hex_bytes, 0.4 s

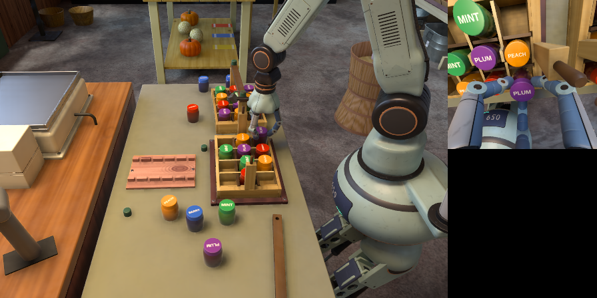R 122 632 876, -1 100 0, 57 1 82, 34, tips 0 -25 146, 21 12 146, -22 13 146. Base. Camera 715, 1 63 78, 100 -1 0

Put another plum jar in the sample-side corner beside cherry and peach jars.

7FC7FC8F381980B7FDDD3800800800800800800800800800800800800
